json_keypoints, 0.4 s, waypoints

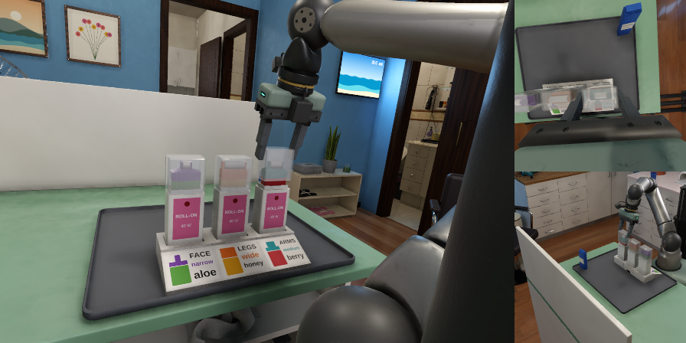R 331 -138 200, 29 -7 -95, -21 -98 0, 60. Base. Camera -59 220 277, 76 -61 -22, -61 -79 9
{"arm": {"points": [295.7, -130.1, 314.4, 339.4, -98.9, 199.9, 322.3, -177.0, 200.0]}, "base": [0.0, 0.0, 0.000]}

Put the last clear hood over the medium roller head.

{"arm": {"points": [295.6, -129.7, 296.4, 339.2, -99.9, 182.0, 322.7, -175.1, 182.0]}, "base": [-0.1, -0.1, 0.000]}
